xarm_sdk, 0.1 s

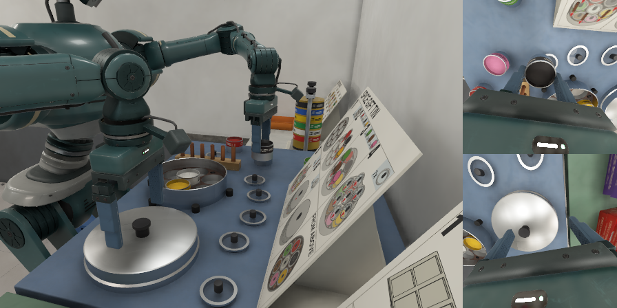R 348 -288 112, -1 0 -100, 0 -100 0, 110. L 469 116 102, 1 0 -100, -18 -98 0, 56. Base. Camera 587 -636 365, -24 90 -36, 97 26 0
right.set_servo_cartesian([348.3, -287.7, 111.6, -179.9, 0.4, 0.0])
right.set_gripper_position(850)
left.set_servo_cartesian([469.0, 115.5, 101.6, -179.7, -0.8, -10.7])
left.set_gripper_position(435)
base.move(0.0, 0.0, 0.0)

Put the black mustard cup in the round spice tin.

right.set_servo_cartesian([348.3, -287.8, 111.5, -179.9, 0.3, 0.0])
left.set_servo_cartesian([434.4, 72.7, 103.6, -179.9, -0.6, -10.7])
left.set_gripper_position(359)
base.move(-0.1, 0.0, 0.0)
